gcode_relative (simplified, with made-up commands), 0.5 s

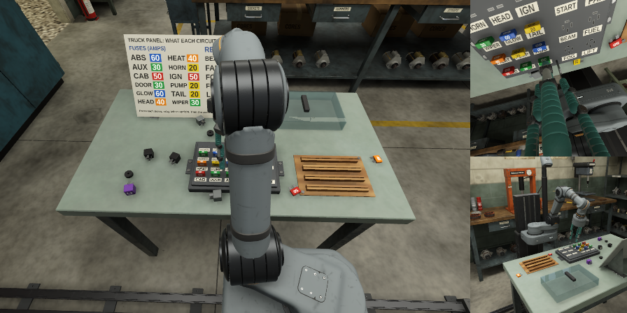R 386 192 113, -30 1 -95, 44 -89 -15, 46. Base. Head 2 54. Camera 14 171 647, 59 2 -81, 3 -100 0

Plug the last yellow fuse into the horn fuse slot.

G91 G1 X-48.6 Y-65.7 Z-17.4 A-3.2 B-12.4 C-38.8 S45.7
